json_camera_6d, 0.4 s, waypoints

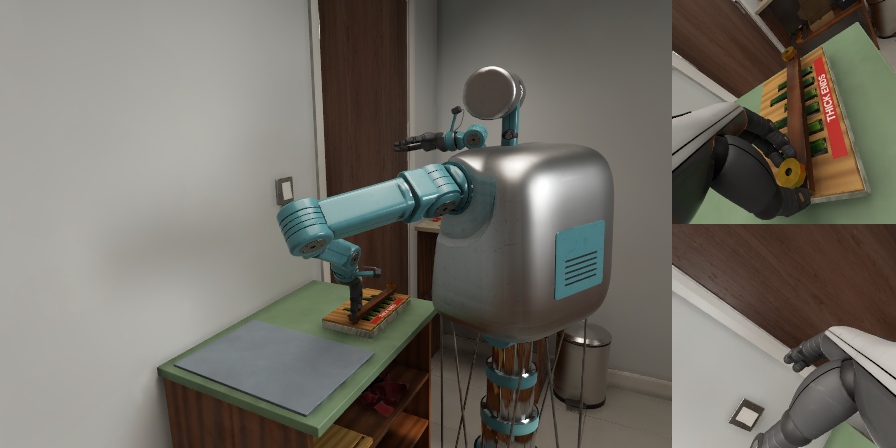R 212 -256 1507, -98 11 -15, -15 1 99, 96, tips 15 -12 123, 21 106 124, 4 106 125. L 53 241 1330, 4 97 22, -12 22 -97, 33, tips 15 -23 125, 24 -71 125, 6 -71 125. Base. Camera 615, -4 -97 -23
{"right": {"position": [0.212, -0.256, 1.507], "rotation": [-0.111, -0.994, -0.012, -0.153, 0.005, 0.988], "gripper": 0.096, "thumb": [0.015, -0.012, 0.123], "index": [0.021, 0.106, 0.124], "middle": [0.004, 0.106, 0.125]}, "left": {"position": [0.053, 0.241, 1.330], "rotation": [0.992, -0.012, -0.124, -0.118, 0.224, -0.967], "gripper": 0.033, "thumb": [0.015, -0.023, 0.125], "index": [0.024, -0.071, 0.125], "middle": [0.006, -0.071, 0.125]}, "base": [0.000, 0.000, 0.000]}

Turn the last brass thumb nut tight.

{"right": {"position": [0.212, -0.256, 1.507], "rotation": [-0.111, -0.994, -0.012, -0.153, 0.005, 0.988], "gripper": 0.096, "thumb": [0.015, -0.012, 0.123], "index": [0.021, 0.106, 0.124], "middle": [0.004, 0.106, 0.125]}, "left": {"position": [0.053, 0.241, 1.332], "rotation": [0.873, -0.149, 0.465, 0.486, 0.182, -0.855], "gripper": 0.033, "thumb": [0.014, -0.023, 0.125], "index": [0.024, -0.070, 0.125], "middle": [0.006, -0.071, 0.125]}, "base": [0.000, 0.000, 0.000]}
